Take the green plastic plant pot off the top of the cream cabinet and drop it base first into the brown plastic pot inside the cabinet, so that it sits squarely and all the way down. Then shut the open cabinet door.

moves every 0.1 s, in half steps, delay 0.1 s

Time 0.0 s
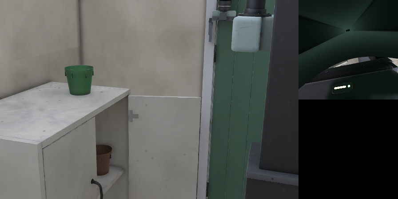C516 R591550702501600500595499468110e594483677

hold
R491500489503496500500
R480500472507492501493
R464498454511488503500
R444496443516482504492
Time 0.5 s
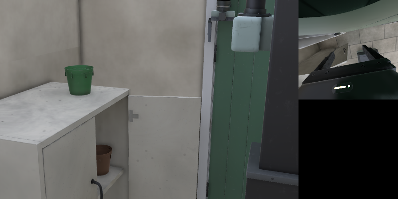C516 R587550697500600505596502473103e591483669

R423496453518476504500
R406494478521474504495
R395492498521476504500
R393490507521476504495
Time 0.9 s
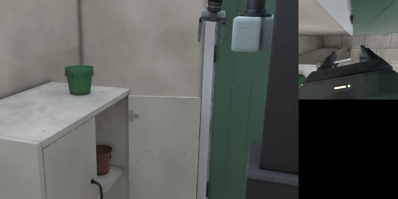C516 R568549691495598520599507492093e578483653

R391486508521476504500
R393484510521476504495
R393484510520476503500
R394482508518476504495
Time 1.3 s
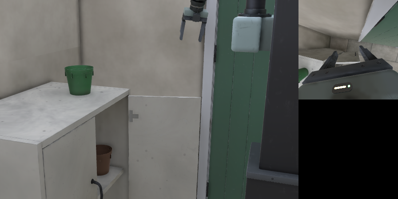C516 R544546692488594533599508512083e561483647

R391480505520476505500
R393478501521476504495
R395478495521478504500
R395478490520478505495
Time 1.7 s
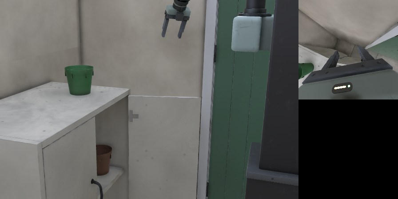C516 R520542693479588544595507530073e546483641

R394476483520476505500
R397476477518476504496
R399476469518478504500
R402476460518478504495
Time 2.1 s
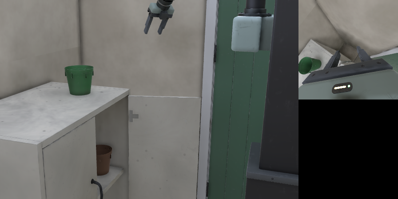C516 R500537688470581550589505546064e536483635

R405478454517478503500
R408478449517478503496
R410480443514478503500
R413480437514480503496
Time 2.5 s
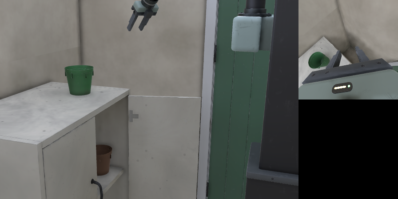C516 R476532676459574554579499561055e520483621

R417480433514480503500
R421482429511480503497
R424484426511482503500
R427484423510482501496
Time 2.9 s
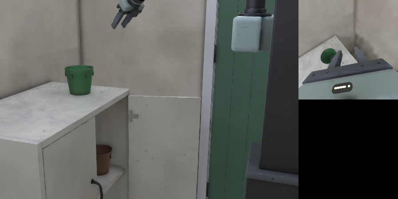C516 R459528660451568554569493572048e511483607

R427486423510482501500
R427484423510482501497
R427484420511482503500
R427484420513482501497
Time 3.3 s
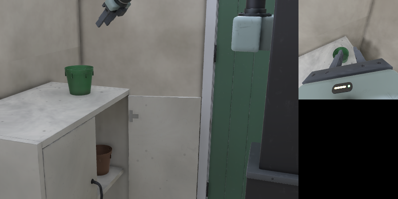C516 R442525643443563553559487579041e502483593

R431486424510484501500
R437486430509486503500
R448488444509488503500
R463492461507490501500
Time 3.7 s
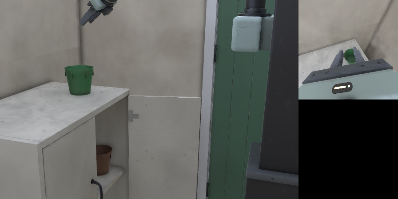C516 R430523629438559551552482584037e495483583

R480496478
R491498492
R499498499
hold
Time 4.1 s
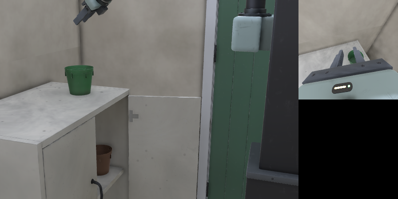C516 R426522625436558550549480585037e491483579

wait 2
R500502500
R500508500e501508501
R500518500e501520501
R500530500e501530501
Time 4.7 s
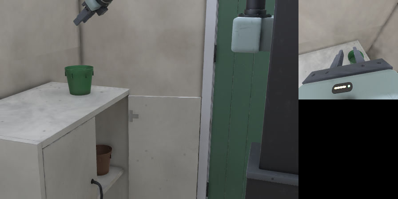C516 R426524625436558550549481585037e492485579

R500540500e500538503
R500550500e497544503
R500556500e496544504
R500554500e497544503
